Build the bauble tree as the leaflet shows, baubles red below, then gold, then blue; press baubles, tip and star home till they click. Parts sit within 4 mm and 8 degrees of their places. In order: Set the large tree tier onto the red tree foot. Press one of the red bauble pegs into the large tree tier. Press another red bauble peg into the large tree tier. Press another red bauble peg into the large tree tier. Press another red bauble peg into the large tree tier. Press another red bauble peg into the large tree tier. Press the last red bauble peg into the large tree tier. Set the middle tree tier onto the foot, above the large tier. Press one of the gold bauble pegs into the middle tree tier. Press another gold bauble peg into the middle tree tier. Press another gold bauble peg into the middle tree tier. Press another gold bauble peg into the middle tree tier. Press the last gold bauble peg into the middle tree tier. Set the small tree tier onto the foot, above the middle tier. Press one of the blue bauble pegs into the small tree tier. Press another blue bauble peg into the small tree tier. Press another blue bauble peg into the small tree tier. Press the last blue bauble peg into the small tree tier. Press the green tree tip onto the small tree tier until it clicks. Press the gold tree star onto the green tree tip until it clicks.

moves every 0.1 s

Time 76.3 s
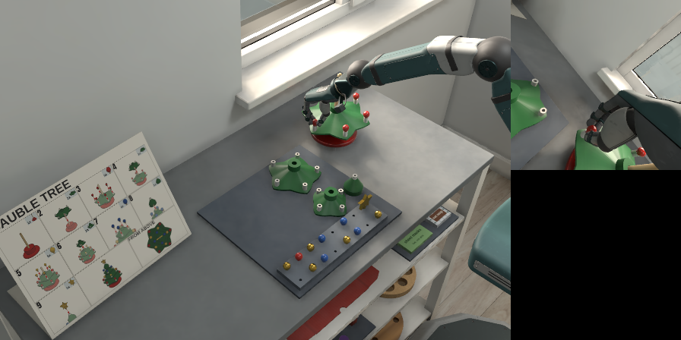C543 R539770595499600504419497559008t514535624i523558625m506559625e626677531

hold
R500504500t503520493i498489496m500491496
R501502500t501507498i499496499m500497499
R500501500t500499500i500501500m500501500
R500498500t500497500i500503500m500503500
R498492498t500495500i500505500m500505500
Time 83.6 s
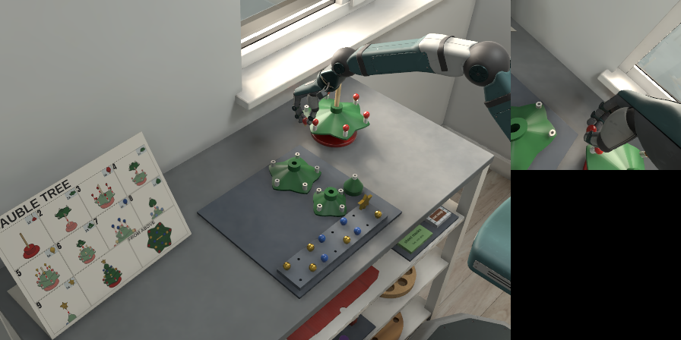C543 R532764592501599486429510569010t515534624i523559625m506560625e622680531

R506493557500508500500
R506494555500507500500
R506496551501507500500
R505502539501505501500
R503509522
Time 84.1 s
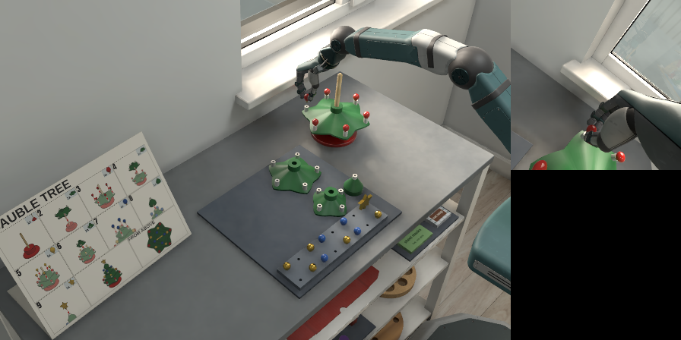C543 R534763616500599486437511577010t515534624i523559625m506560625e619691543

R502511509
R501506502500500500500
hold
hold
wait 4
R500504501
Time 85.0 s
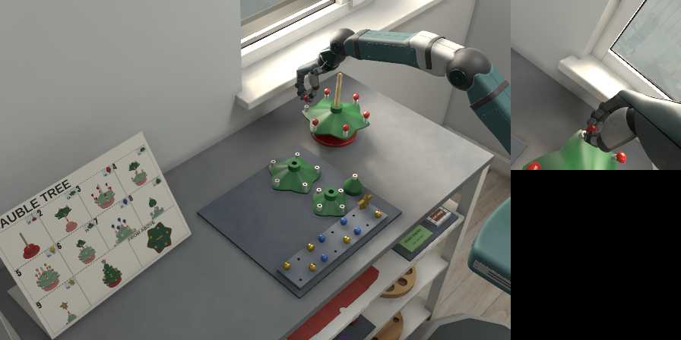C543 R535765617500599486437510577010t515534624i523559625m506560625e619693545

R500509501
R500511501
R500509500
R500505500
hold
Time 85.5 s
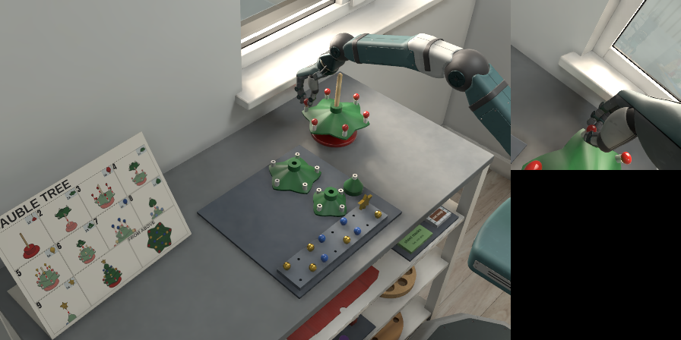C543 R534769618500599487437510577010t515534624i523559625m506560625e618694545

hold
Rt500518493i499490497
Rt501522491i499489496m499489495
R500504500t501525490i498487495m499488494
R500506500t502525489m499487494
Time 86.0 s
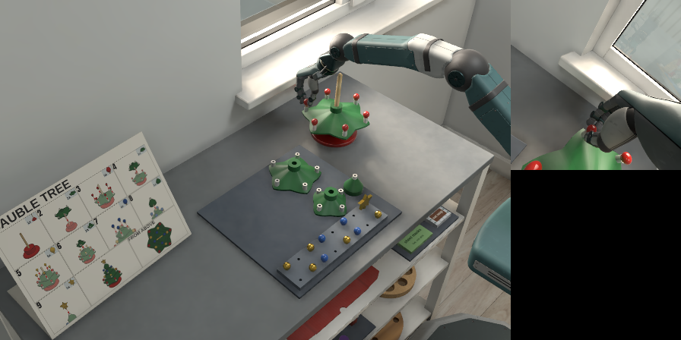C543 R534769618500599487437510577009t514535624i524558625m506560625e618694545

R500508500
R500509500
R500510500
R500510500
hold
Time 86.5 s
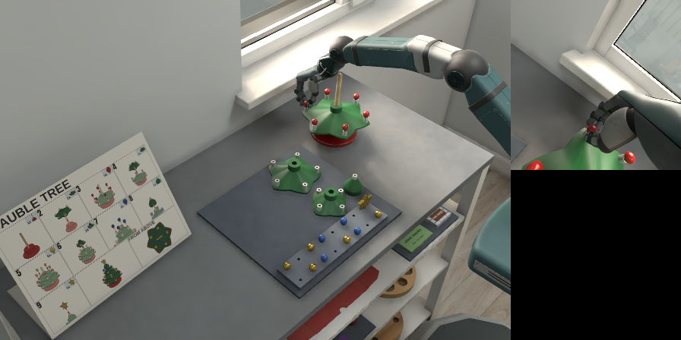C543 R534771618500599487437510577009t514535623i524558625m506560625e618695546

hold
R500504500t502519493i498491497m500491496
R500502500t502515496i498493498m500493497
R500501500t501511497i499495498m500494498
R500500500t501509497i499496498m500495498
R500500499t501508498i499497499m500496499
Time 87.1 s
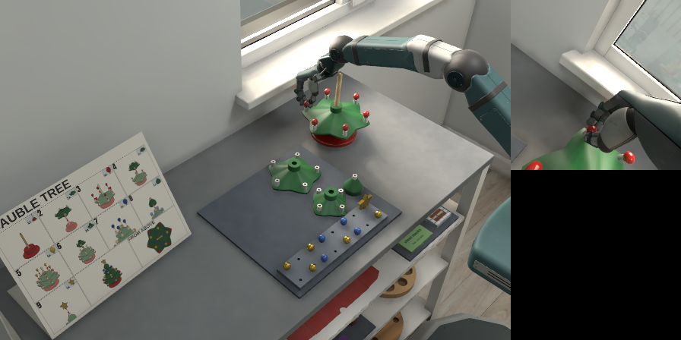C543 R534770618500599487437510577010t514534624i524558625m506560625e618695546

R500500498t501507498
Rt501506499m500497499
Ri499497499
R500501499t501505499
Ri499498499
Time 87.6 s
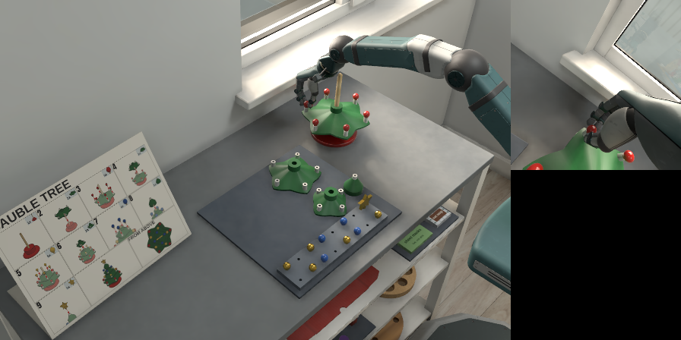C543 R534770617500599486437510577011t514533624i524559625m506561625e618694545

hold
R500501500t502504499
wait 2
Rt501502500i500499500m500498500
Rt500501500i500501500m500500501
Rt500498500i500502500m500502500
Rt500496500i500504500m500504500
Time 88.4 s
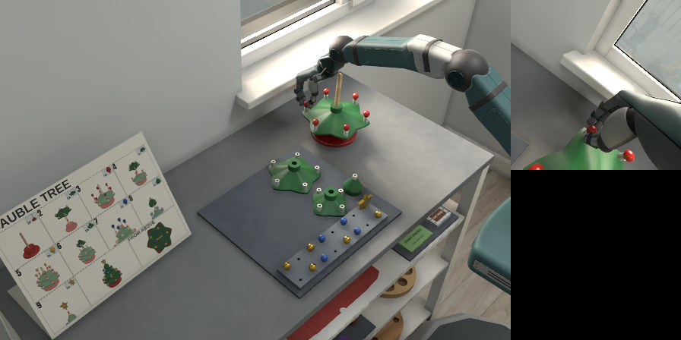C543 R534770617500599486437510577014t514532625i524560625m506562626e618694545

Rt500489500i500511500m500511499
Rt501482499i500518500m500517499
Rt501486500i500514500m500513500
Ri500508500
hold
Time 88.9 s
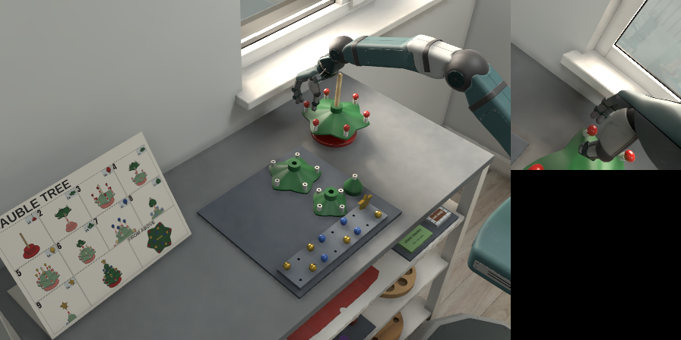C543 R534771617500599486437511577047t515516624i524577625m507578625e618694545

hold
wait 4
R500495500
R500487500
R498482490501498500500
R495483472502494500500
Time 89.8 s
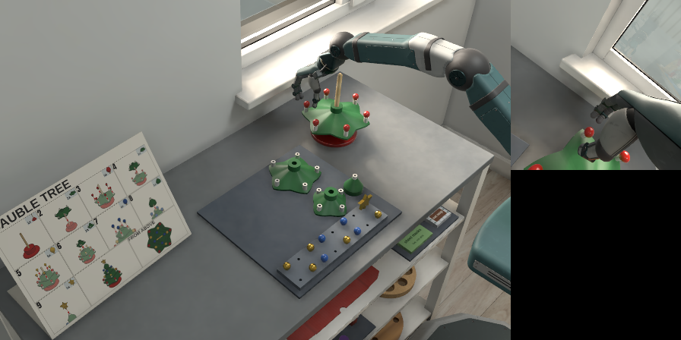C543 R534767617500599486437510577049t515514625i524578625m507579626e619692544

R491490456503490500500
R489498447504488501500
R488504443503487501500
R488505441503487500500
R488505440503487500500
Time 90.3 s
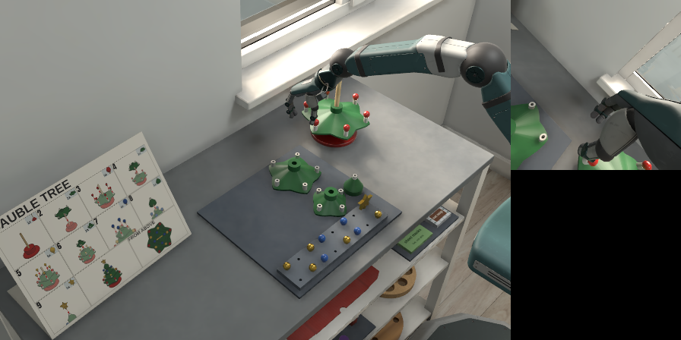C543 R529765590501600493422505562049t515514625i524578625m507579626e621681531

R488505440503486501500
R488505442504486501500
R488506445503487501500
R490509456502490501500
R494513473501494501500
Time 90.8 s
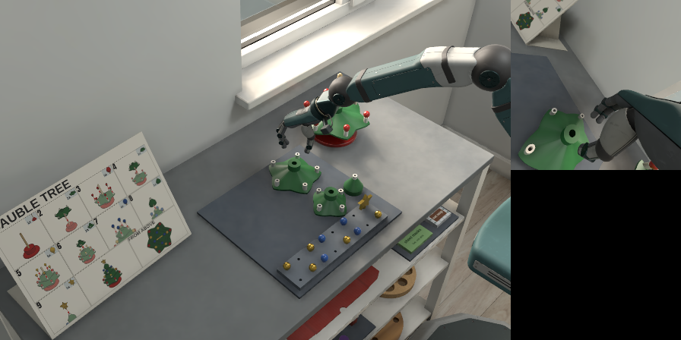C543 R523768563500600500410500543049t515514625i524578625m507579626e622676520

R497512488
R499507496
hold
hold
hold
hold
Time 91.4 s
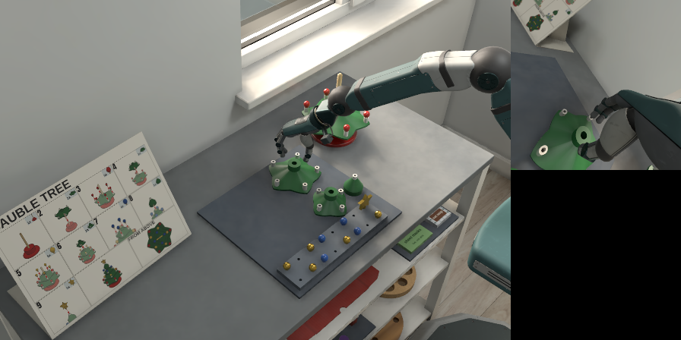C543 R522772560500600500409500541049t515514625i524578625m507579626e621676519

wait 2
R500504500
R500509500
R500516500
R500519500
R500517500
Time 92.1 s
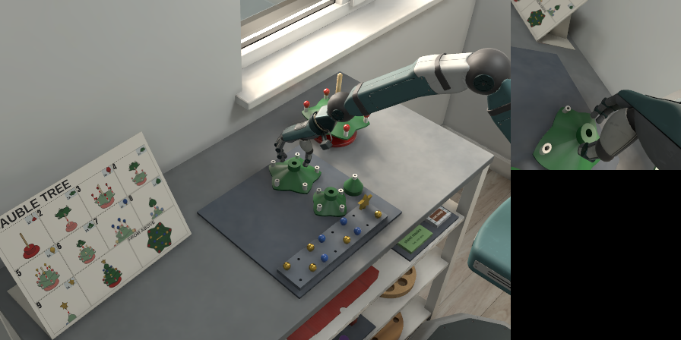C543 R522777559500600500409500541049t515514625i524578625m507579626e619678520

R500512500
R500507500
hold
hold
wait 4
Rt500506500i500495500m500494500
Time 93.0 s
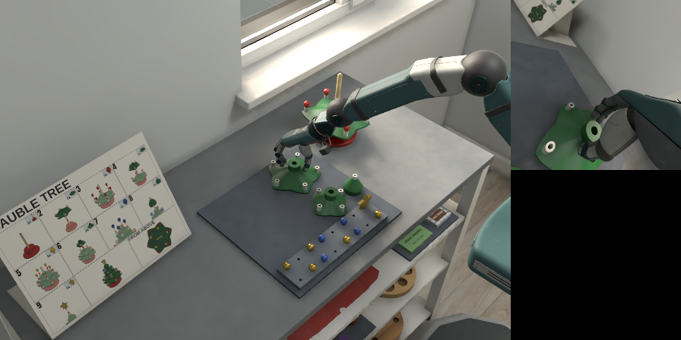C543 R522781560500600500409500541049t515514625i524578625m507579626e617679521

hold
Rt500506500i500495500m500494500
Rt500505500i500495500m500494500
Rt500504500i500496500m500494500
Rt500505500i500496500m500494500
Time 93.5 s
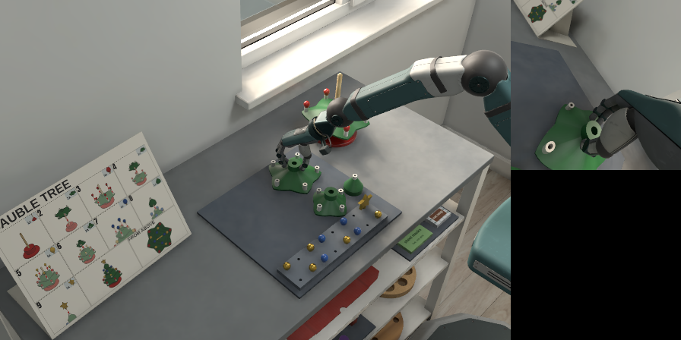C543 R522781560500600500409500541033t515522625i524571625m506569626e617679521

Rt500505500i500496500m500494500
Rt500500499i500496500m500499499
Ri500496500m500500499
Ri500495500
Rt500502500i500501500m500499500
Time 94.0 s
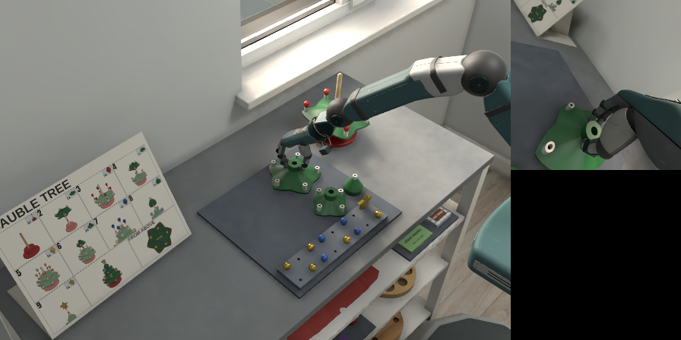C543 R522781560500600500409500541030t515522624i524566625m507568626e617679521

Rt501508499i499499499m500496499
Rt501512498i499497499m500494498
Rt501512498i499495499
R500495500t501513497i499494498m499493497
R500488500t501514497i499494498m499492497
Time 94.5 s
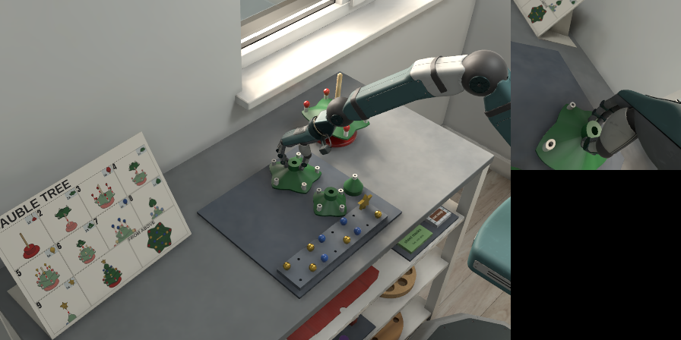C543 R522780559500600500409500541027t515524624i523565625m506567625e617679521

R500476501t501515496i499493498m499491497
R501464500
R501454501t501517496i499492498m500490497
R502448503t501519495i499491498m500489496
R505447507500501499500t501520495
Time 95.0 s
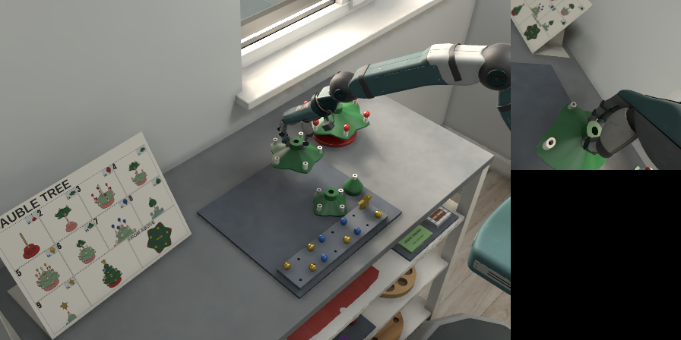C543 R523758560500600500409499541026t515525624i524564625m506567625e624673518

R508448512500503499500
R512451518500504500500
R515454524500505500500t500520494
R519459530500506500500
R522465535500507500500
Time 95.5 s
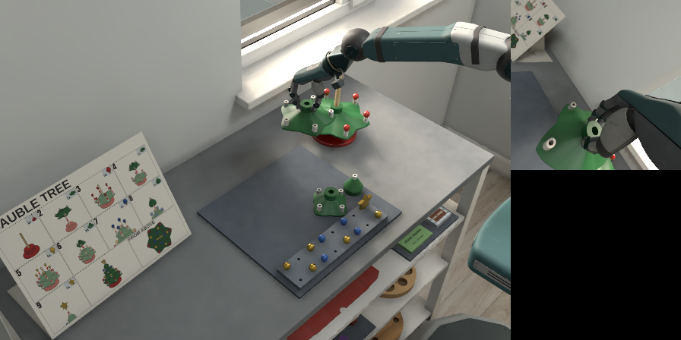C543 R530735572500600500413500549025t515525624i524564625m506567625e633668517

R525470539500508500500
R527475541500509500500
R528479543500509500500
R529480545500509499500
R529481545500509499500
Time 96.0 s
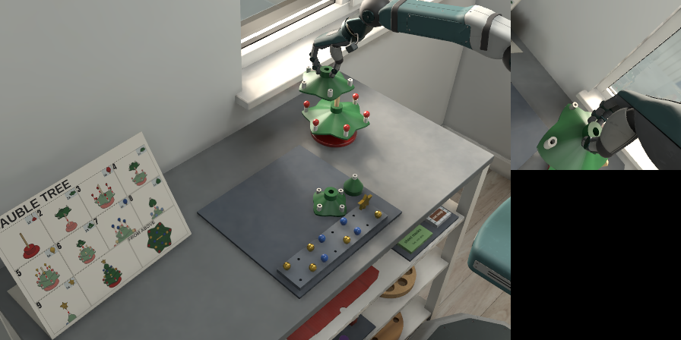C543 R544723593500600500422500563024t515526624i524563625m506568625e638667522

R530481545500509500500
R528489541500509500500
R524502536500507500500
R517512526501505500500
R510516514
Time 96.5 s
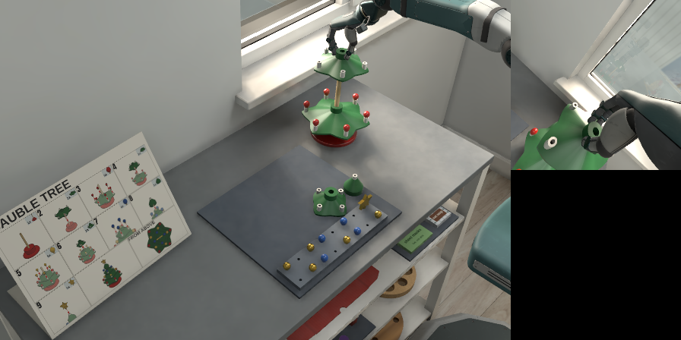C543 R555722609500600500430500572024t515526624i524563625m506568625e640669528

R504512505
hold
R501501501
hold
hold
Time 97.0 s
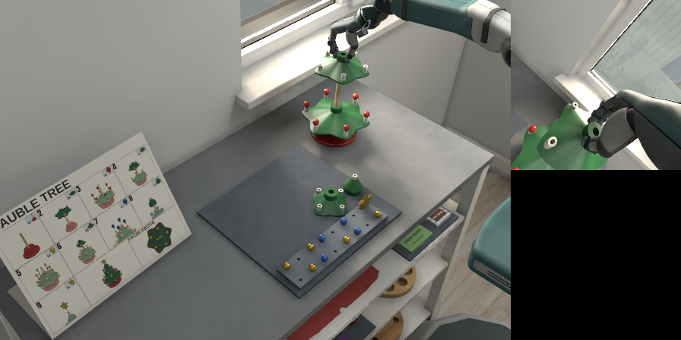C543 R556725610500600500431500572024t515526624i524563625m506568625e640669528

hold
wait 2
R499502499501499500500
R498504498502498500500t500519495i499494498m500488496
R498508498502497499500
R499511498
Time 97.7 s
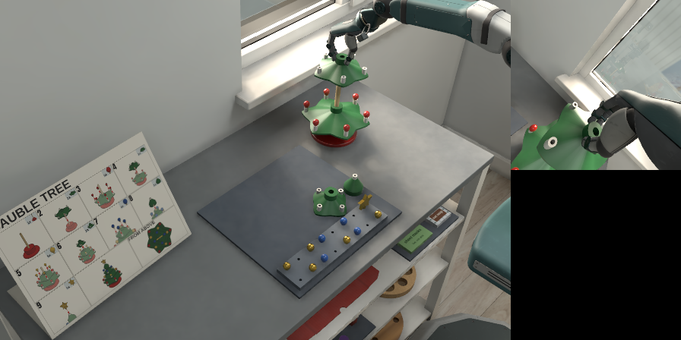C543 R555727610500600502429499570024t515526624i524563625m506568626e640669528

R499516499
R500520499
R500529499
R500537500
R500542500
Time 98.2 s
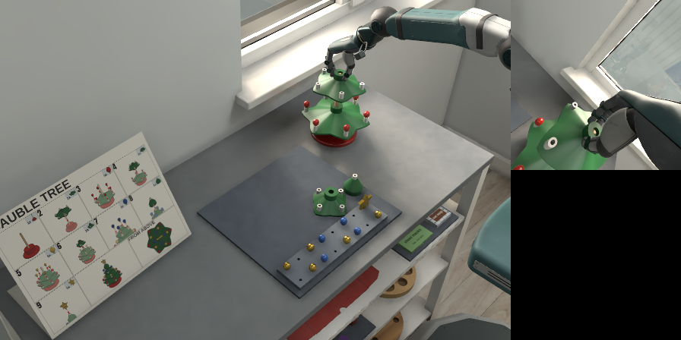C543 R555742610501600502428499570024t515526624i524563625m506568626e638670529

R500540500
R500532500
R500524500
R500516500
R501511500
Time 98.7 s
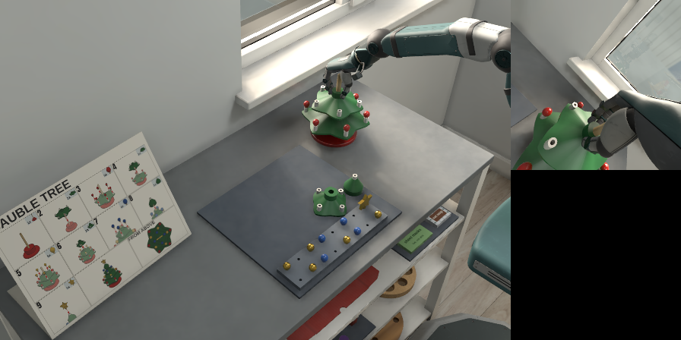C543 R555756610501600502428499570024t515526624i524563625m506568626e636672532

R500506500
hold
R500501500500500500500
hold
R500500500m500487495
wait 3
Rt500516496i499495499m500489496
Rt500507498i500498499m500495498
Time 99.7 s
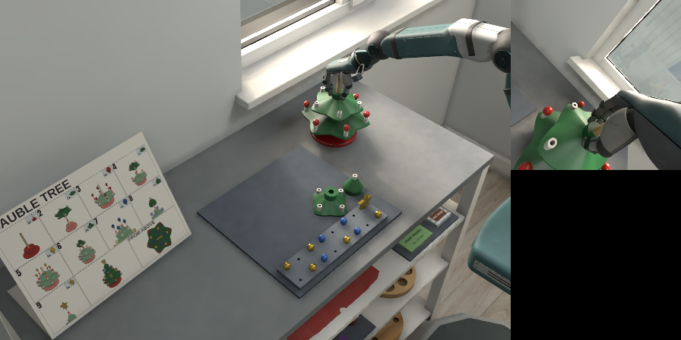C543 R555756610500600503428499570025t515525624i524563625m507568626e636672532

R500501500t500499500i500501500m500501500
Rt500497500i500503500m500503500
Rt500496500i500505500m500505500
Rt500491500i500513500m500510500
Rm500507500
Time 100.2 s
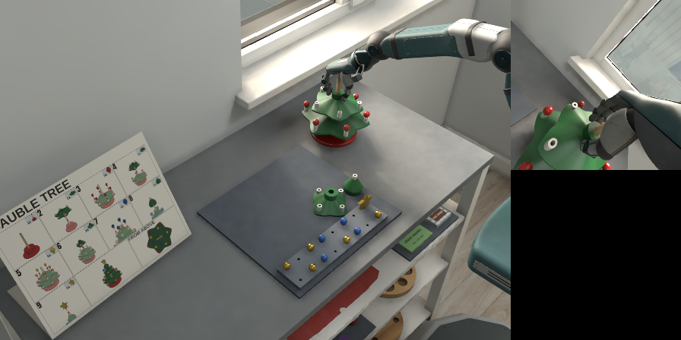C543 R555757610501600503428499570041t514518624i524572625m507576626e636673532

Rt501496500
hold
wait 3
R500499500
hold
R500498500
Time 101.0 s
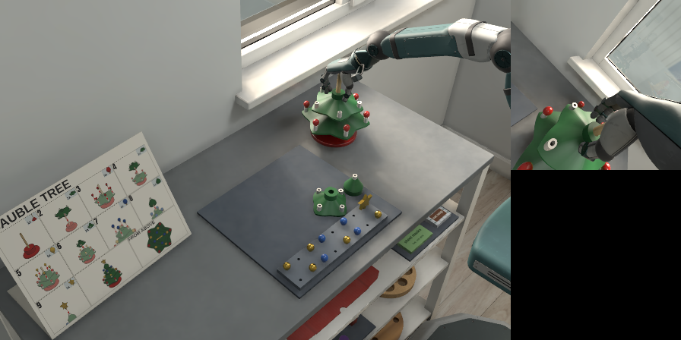C543 R555756610500600503428499570046t515516624i524577625m507578626e636672532

R500493500
R500486499
R498484487500497500500
R494487471501494499500
R491496457501492499500
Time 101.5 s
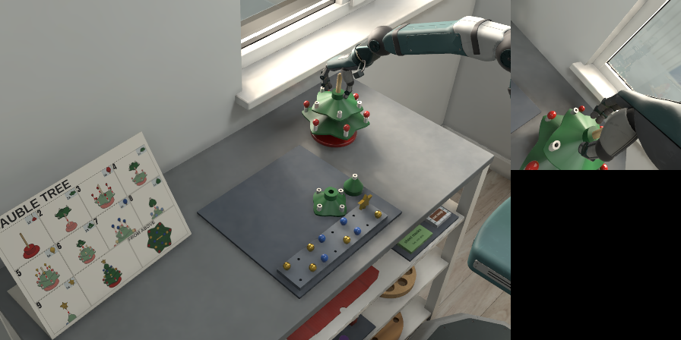C543 R554751606501600503426498568046t515516624i524577625m507578626e638670528

R490505450501491499500
R489510446501489499500
R488511444501489499500
R488511444500489499500
R488511444500488499500
